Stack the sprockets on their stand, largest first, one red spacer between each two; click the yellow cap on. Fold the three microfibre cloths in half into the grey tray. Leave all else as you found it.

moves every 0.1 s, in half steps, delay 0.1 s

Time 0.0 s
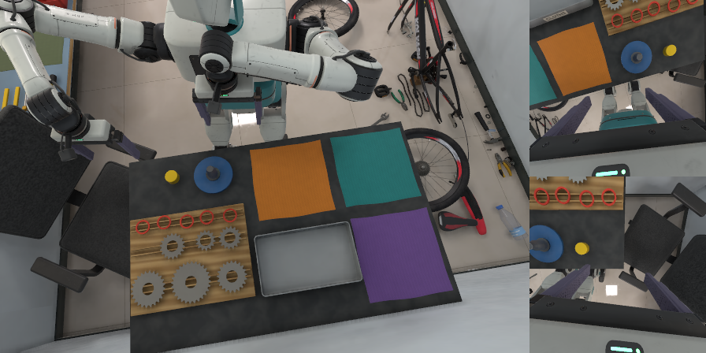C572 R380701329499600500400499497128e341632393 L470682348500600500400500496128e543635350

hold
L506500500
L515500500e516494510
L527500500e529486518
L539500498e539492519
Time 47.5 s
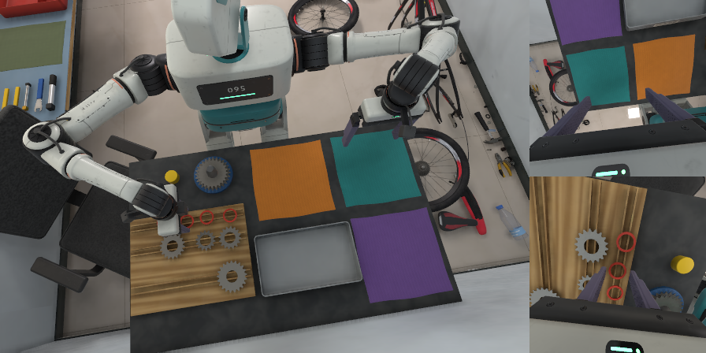C572 R430728286500600500482500598055e363660320 L564684337500600500402500482128e601651393

hold
R500500500
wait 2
R500502502
R502508502
R502512500
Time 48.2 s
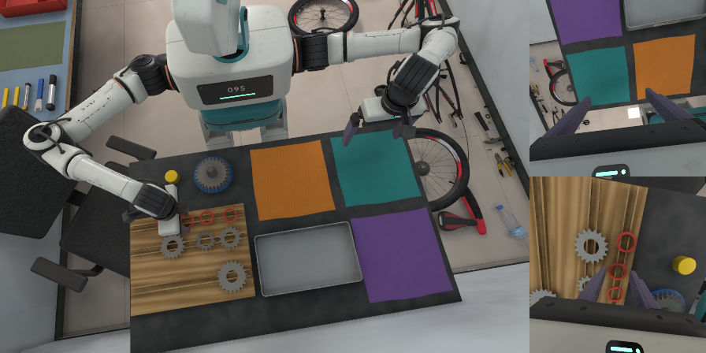C572 R430729286500600500482500598055e363661320 L564684337500600500402500482128e601651393

R502512500
R502510500
R502510500
R500512500
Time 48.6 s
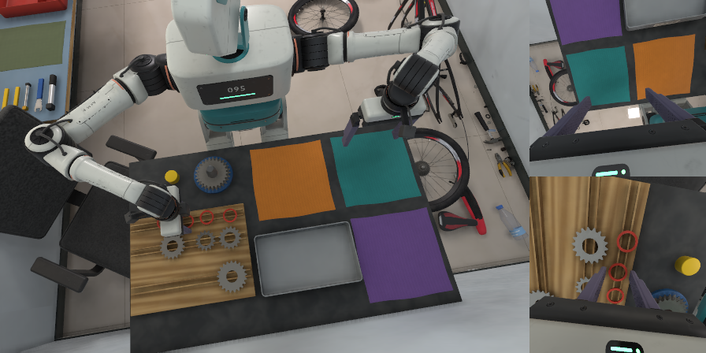C572 R431731286500600500482500598055e363661319 L564684337500600500402500482128e601651393

hold
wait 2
R500500500500500500478
hold
hold
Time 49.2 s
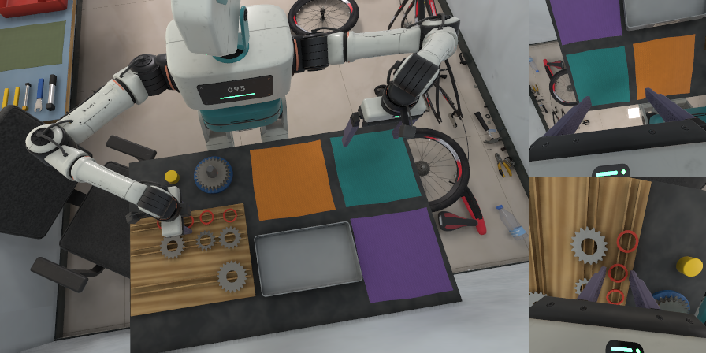C572 R430732286500600500482500598055e363662319 L564684337500600500402500482128e601651393

hold
hold
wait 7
R500490500
R500476502e502484502
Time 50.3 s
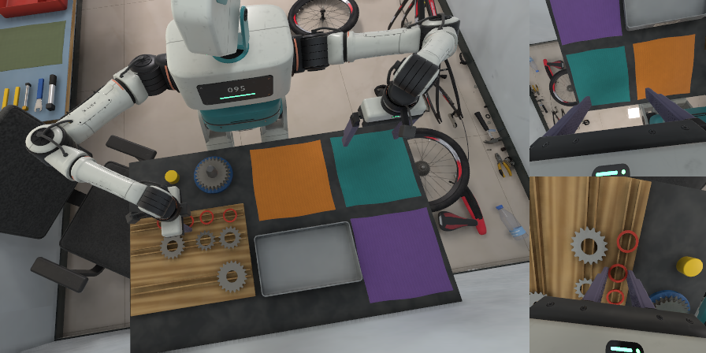C572 R430732286500600500482500598044e363662319 L564684337500600500402500482128e601651393

R503460508e503476504
R507450517
R516450538
R524454559
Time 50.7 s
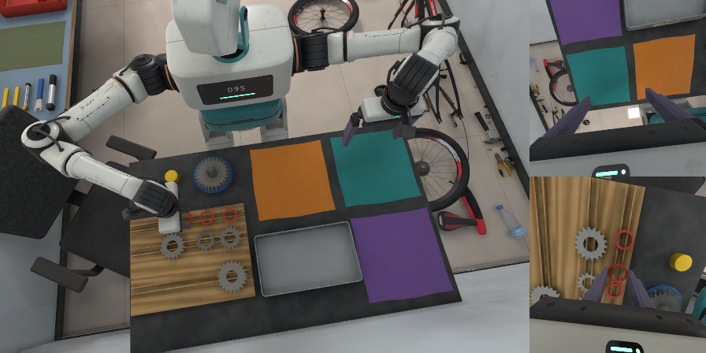C572 R432723289500600499482501598044e363657320 L564684337500600500402500482128e601651393

R527460569
R530468572
R532478576
R533486578e520474497
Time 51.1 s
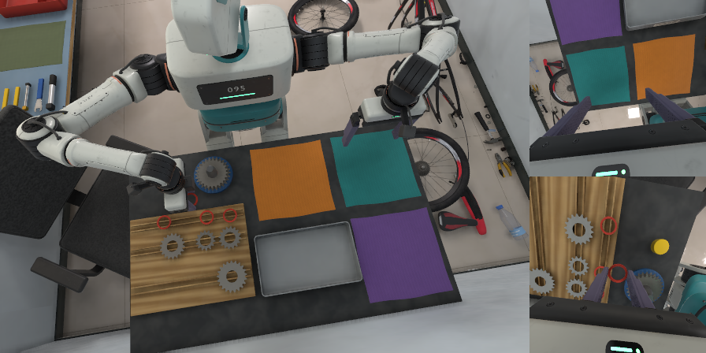C572 R438715304500600499482501598044e366652320 L564684337500600500402500482128e601651393

R533494580
R532498576502502500500
R529506566
R523512555
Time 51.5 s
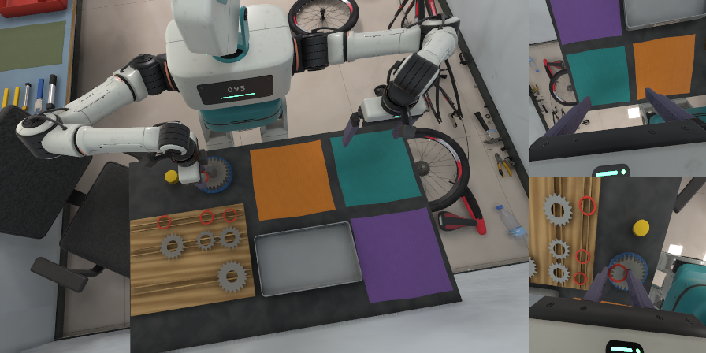C572 R445714320500600499483501599044e371647318 L564684337500600500402500482128e601651393

R514516534
R506520513
R503514504
hold
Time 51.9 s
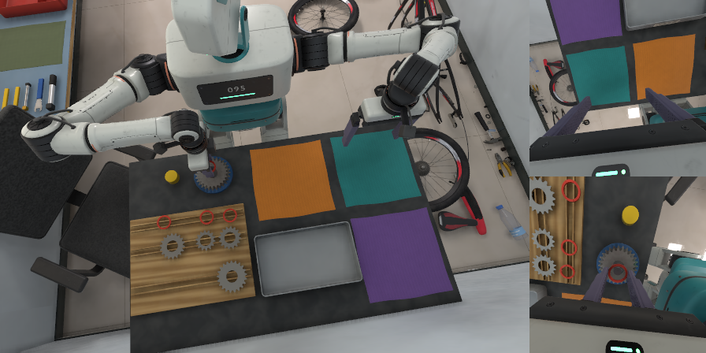C572 R448718326500600500483500599044e374648317 L564684337500600500402500482128e601651393

hold
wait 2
R500502498
R500504498
R498506498
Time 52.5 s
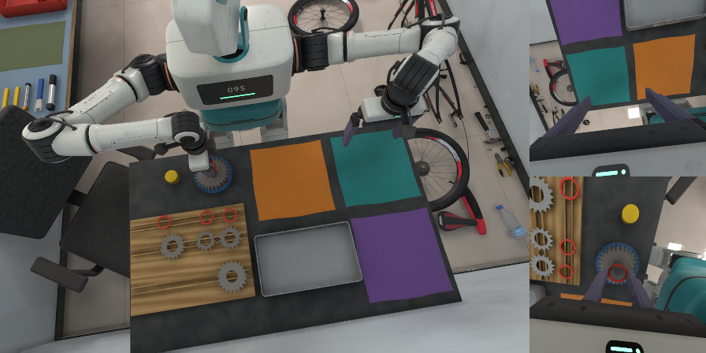C572 R448718326500600500483500599044e374648317 L564684337500600500402500482128e601651393

R498510498
R500512500
R500510500
R500510500
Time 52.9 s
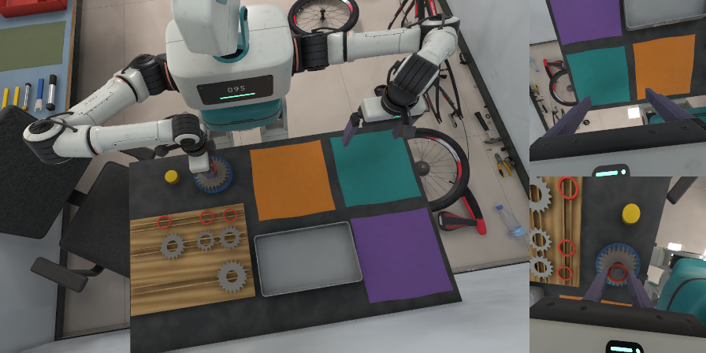C572 R448720326500600500483500599044e374649316 L564684337500600500402500482128e601651393

R500512500
R500512500
R500510500
R500510500
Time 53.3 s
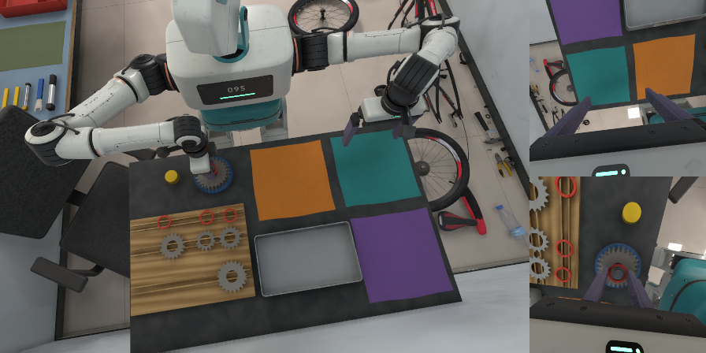C572 R448723326500600500483500599044e374650316 L564684337500600500402500482128e601651393

R500512500
R500512500e502498500
R500512500
R500510500
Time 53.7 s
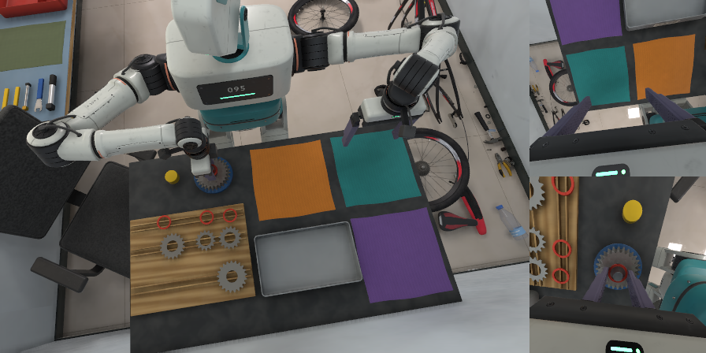C572 R448725326500600500483500599044e374650315 L564684337500600500402500482128e601651393

R500512500
R500512500
R500512500
R500510500
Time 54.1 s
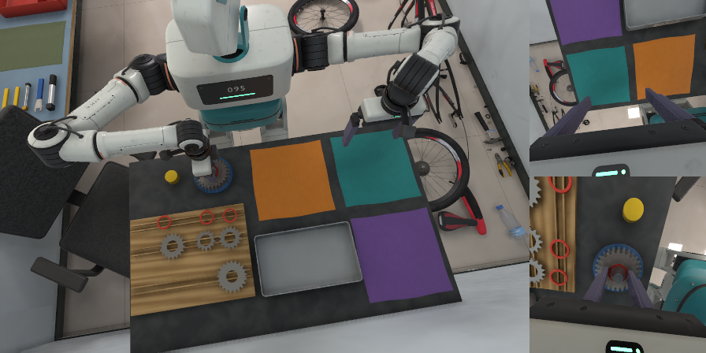C572 R448728326500600500483500599044e374652315 L564684337500600500402500482128e601651393

R500510500
R500508500
R500506500
R500504500
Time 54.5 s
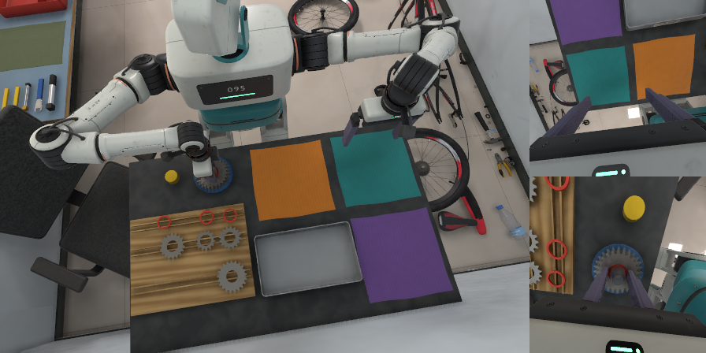C572 R448730326500600500483500599044e374653314 L564684337500600500402500482128e601651393

hold
hold
R500502500500500500511
hold
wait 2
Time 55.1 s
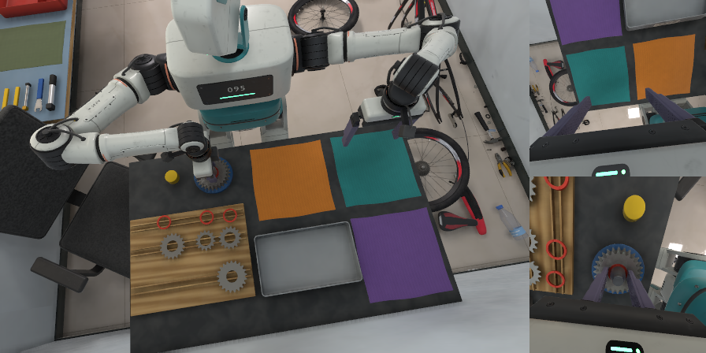C572 R448730326500600500483500599055e374653314 L564684337500600500402500482128e601651393

hold
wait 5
R500494500
R500484500
R500472500
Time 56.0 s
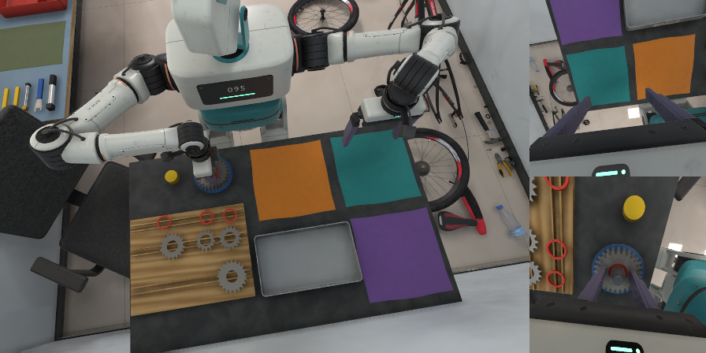C572 R448728326500600500483500599055e374652315 L564684337500600500402500482128e601651393

R500464498
R502454498
R503448491
R509460466
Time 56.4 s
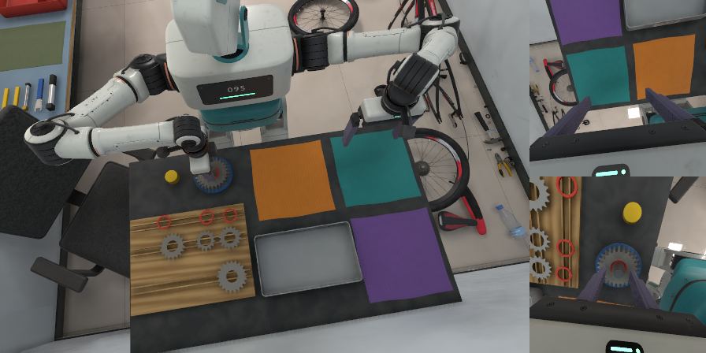C572 R448719325500600500483500599055e374648317 L564684337500600500402500482128e601651393

R515476441e512496496
R520492424e521500491
R523500417500502500540e524506486
R523504415500502500540e528510483
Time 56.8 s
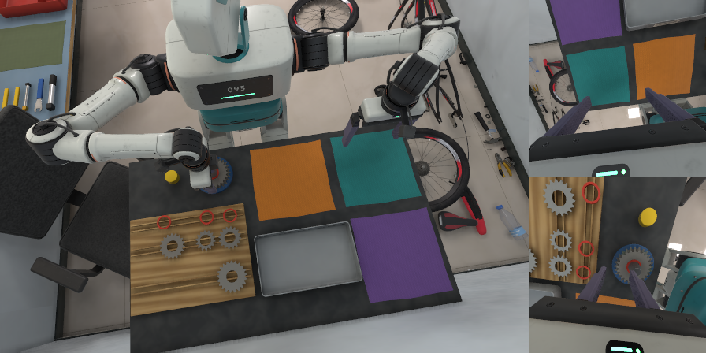C572 R452716310500600501484499599055e377649315 L564684337500600500402500482128e601651393

R523506415500502500540e530510483
R523508415498502500540e534512482
R523510415498502500530e536510484
R523510415498504500500
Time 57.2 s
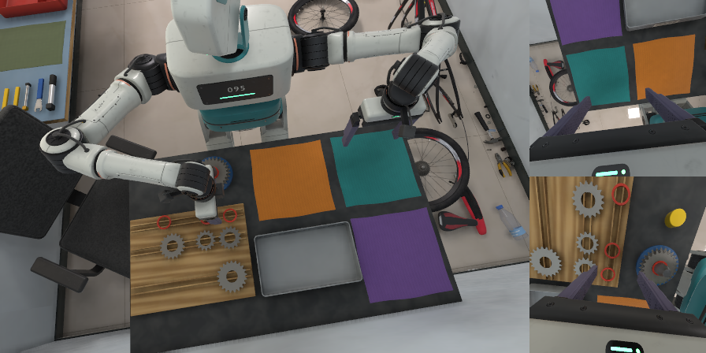C572 R457717292500600501485499599095e385651311 L564684337500600500402500482128e601651393

R523508415
R523510415498502498500
R525510415498502498500
R525510415
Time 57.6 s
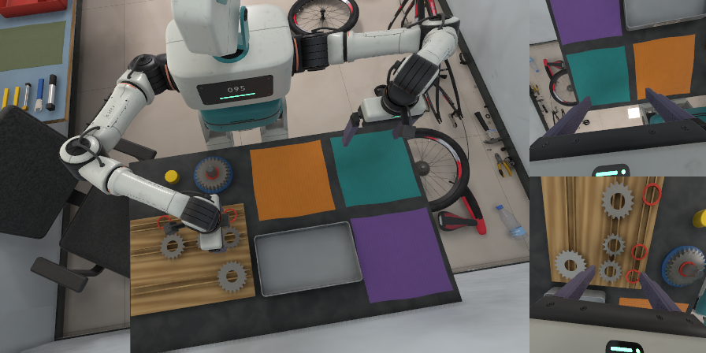C572 R461719273500600502487498599104e395654307 L564684337500600500402500482128e601651393

R525510415498504500500
R523510417
R522510422
R519512430496502499500
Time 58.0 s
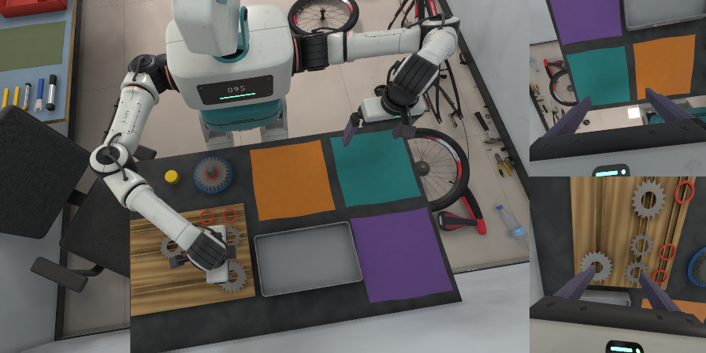C572 R466721255499600502489498599104e411658305 L564684337500600500402500482128e601651393

R517516443
R512522460
R508528474498500500500
R504526485
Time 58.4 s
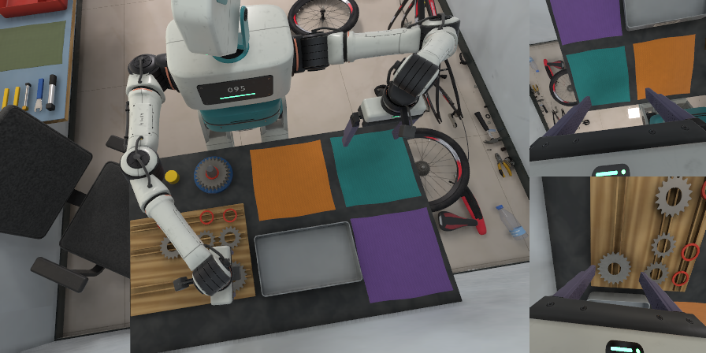C572 R468726246500600501490499599104e423663305 L564684337500600500402500482128e601651393

R501520494
R500510498
hold
R502500500
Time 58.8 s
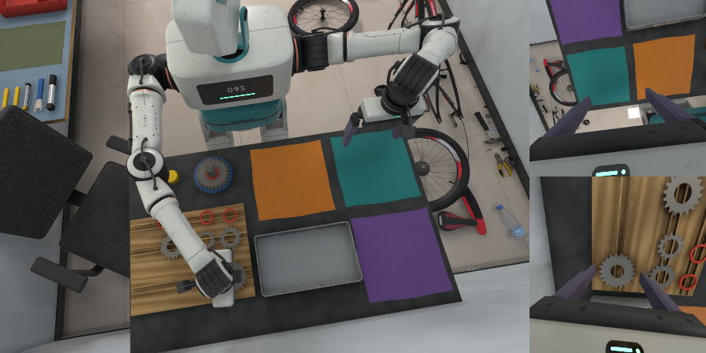C572 R468728245500600500490500599104e424664305 L564684337500600500402500482128e601651393

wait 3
R500502500
R500504500
R502508500
R502510500
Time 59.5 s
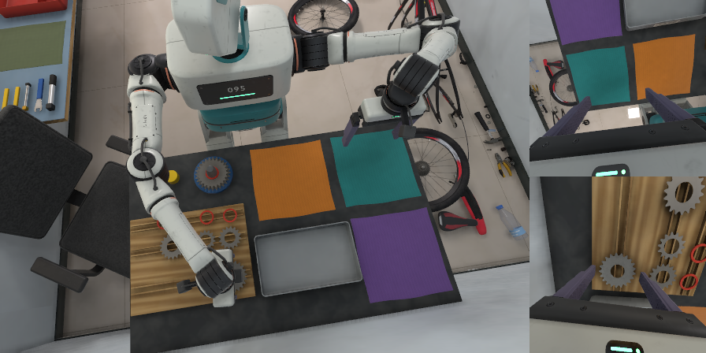C572 R468729245500600500490500599104e424665305 L564684337500600500402500482128e601651393

R502512500
R500512500
R500512500
R500510500
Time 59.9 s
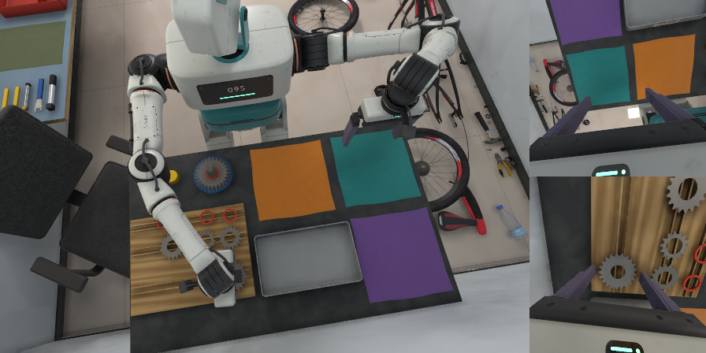C572 R469731245500600500490500599104e424666305 L564684337500600500402500482128e601651393

R500506500
R500502500
hold
hold
R500500500500500500474
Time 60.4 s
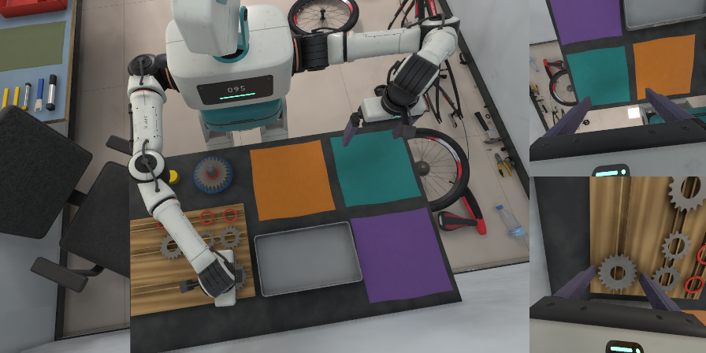C572 R469733245500600500490500599104e424666305 L564684337500600500402500482128e601651393

hold
hold
hold
hold
hold
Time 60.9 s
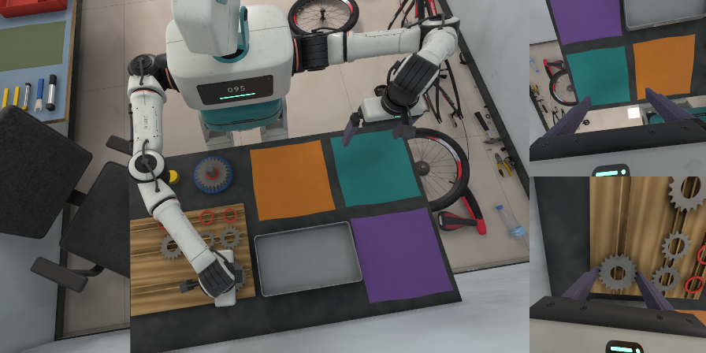C572 R469733245500600500490500599088e424666305 L564684337500600500402500482128e601651393

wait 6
R500492500
R500482500
R501470504
R498464511
R492464526
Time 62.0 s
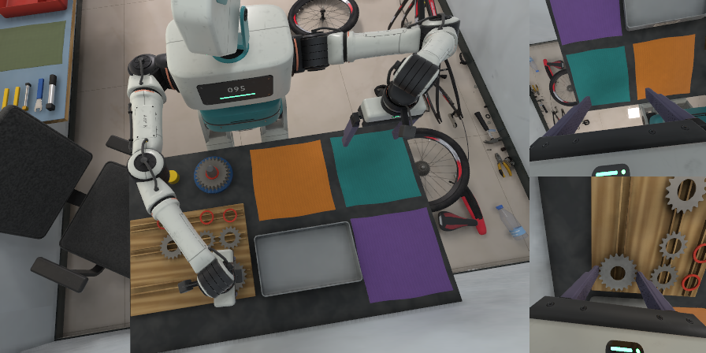C572 R469728246500600500490500599088e423663305 L564684337500600500402500482128e601651393

R487466543
R482474562500498500500
R478482576e417470503
R477484585502498500500e422472508
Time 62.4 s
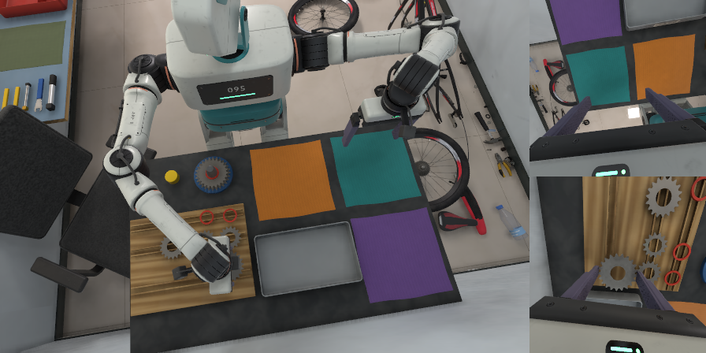C572 R466722256500600499489501599088e406657305 L564684337500600500402500482128e601651393

R477484587504498499500e433478511
R477486585504496499500
R477486585
R477484585502498502500
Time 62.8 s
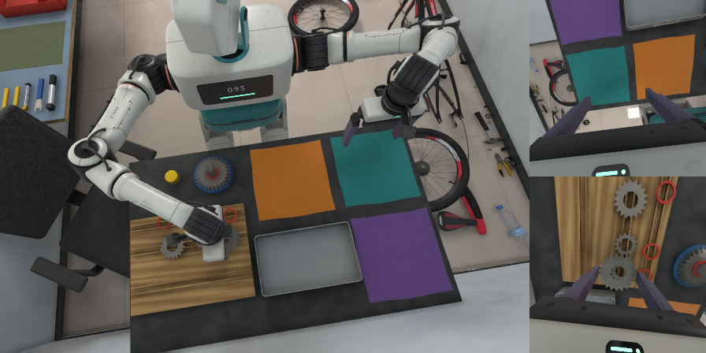C572 R461719275500600499487501599088e392653308 L564684337500600500402500482128e601651393

R477484585502498502500
R477486585502498500500
R477488585502498500500
R477488585502498502500e466484518
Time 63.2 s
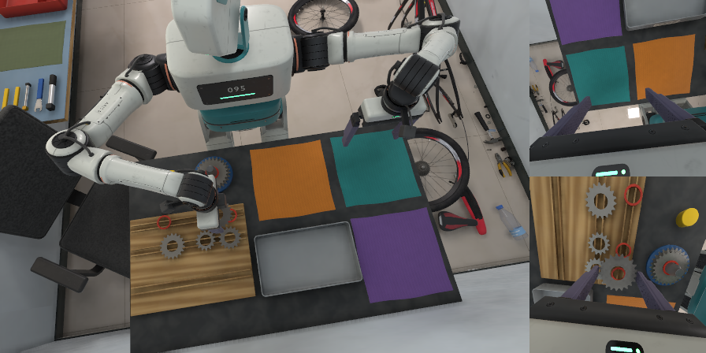C572 R456716293501600499486501599088e382650312 L564684337500600500402500482128e601651393

R477490585502496502500e471482519
R477496585
R477498583502498500500
R480498574
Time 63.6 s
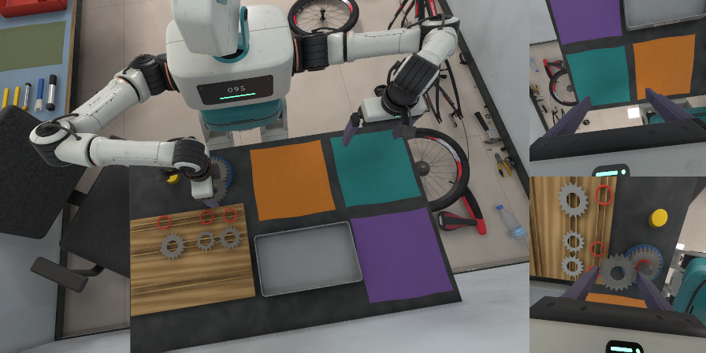C572 R452714312500600500483501599088e376647316 L564684337500600500402500482128e601651393

R484500563
R488508551
R492514536
R495518521
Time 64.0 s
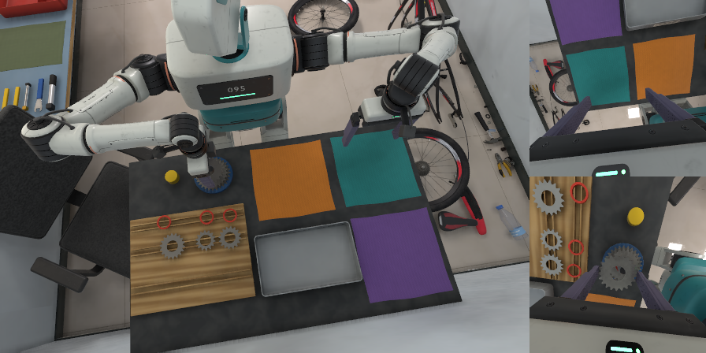C572 R449714324500600500483500599088e374647317 L564684337500600500402500482128e601651393

R497518509
hold
hold
hold
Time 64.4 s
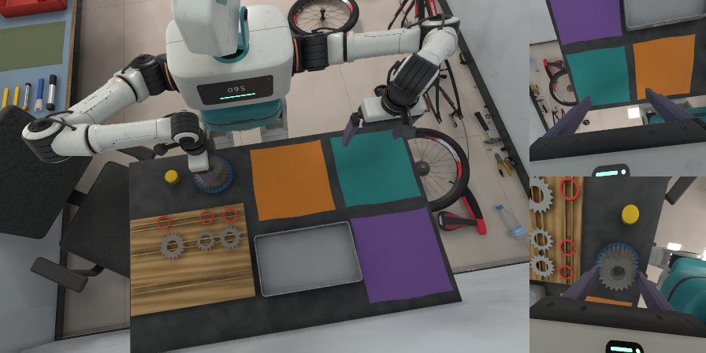C572 R448718326500600500483500599088e373648317 L564684337500600500402500482128e601651393

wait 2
R500502500
R502504500
R502506500
R502508500
R500510500
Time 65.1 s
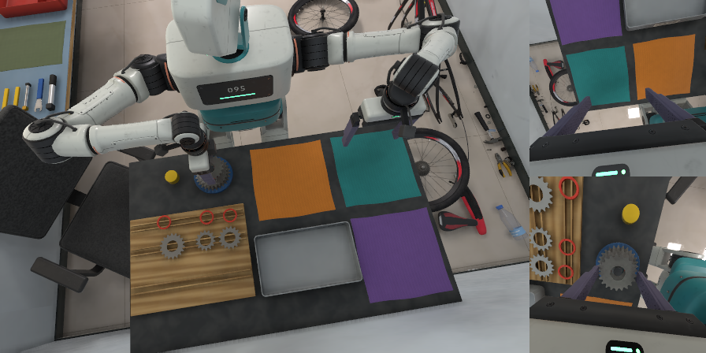C572 R448719326500600500483500599088e374649316 L564684337500600500402500482128e601651393

R500512500
R500512500e502498500
R500512500
R500510500
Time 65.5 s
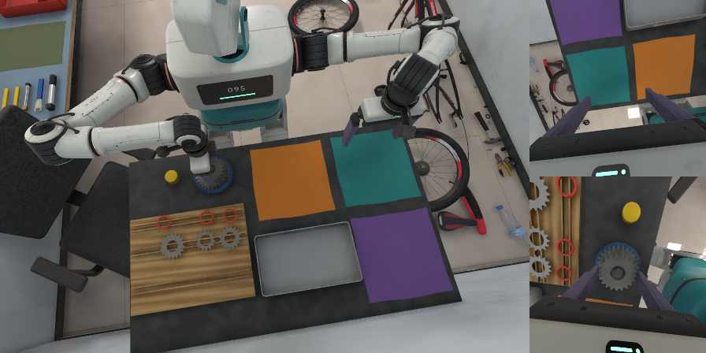C572 R448721326500600500483500599088e374649316 L564684337500600500402500482128e601651393

R500510500
R500510500
R500512500
R500512500
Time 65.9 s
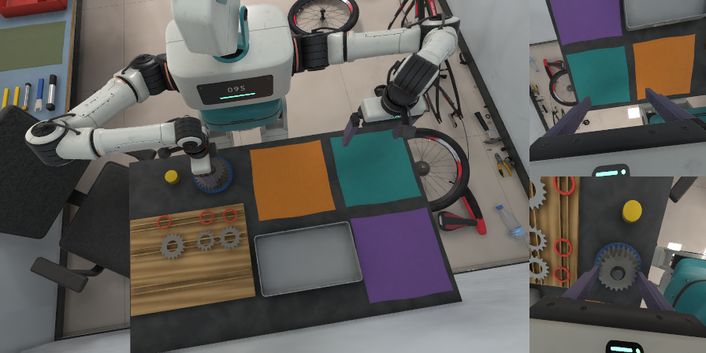C572 R448724326500600500483500599088e374650316 L564684337500600500402500482128e601651393

R500512500
R500510500
R500510500
R500512500
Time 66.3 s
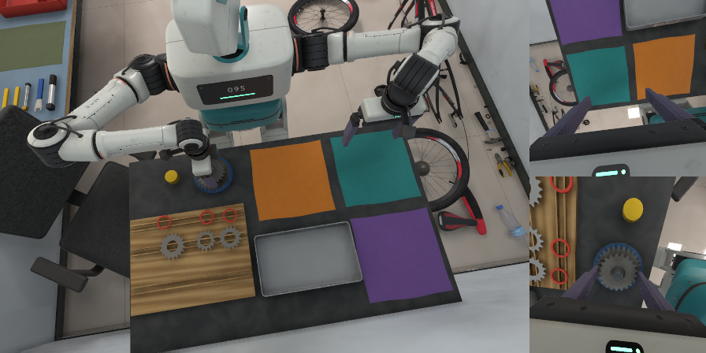C572 R448726326500600500483500599088e374651315 L564684337500600500402500482128e601651393

R500512500
R500510500
R500510500
R500508500
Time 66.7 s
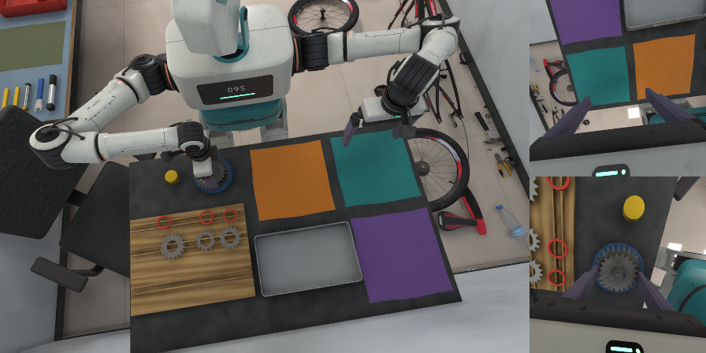C572 R448729326500600500483500599088e375653314 L564684337500600500402500482128e601651393

R500506500
hold
hold
R500502500500500500512
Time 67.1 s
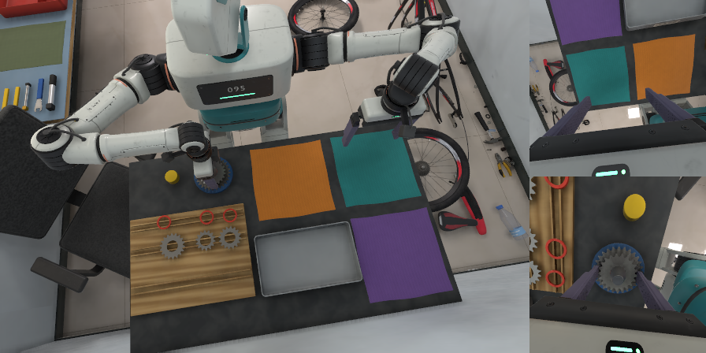C572 R448730326500600500483500599088e375653314 L564684337500600500402500482128e601651393

hold
hold
hold
hold
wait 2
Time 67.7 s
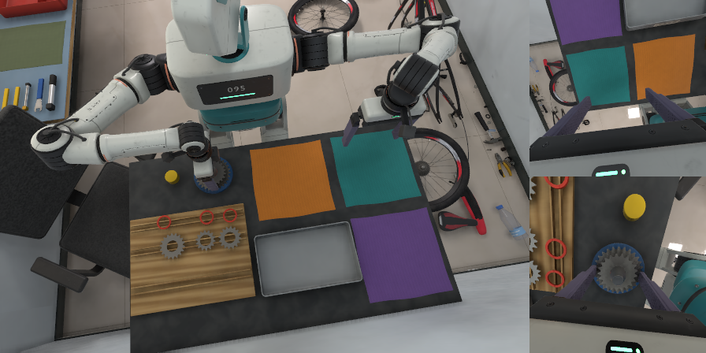C572 R448730326500600500483500599100e375653314 L564684337500600500402500482128e601651393

hold
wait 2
R500490500
R500478500
R500460500
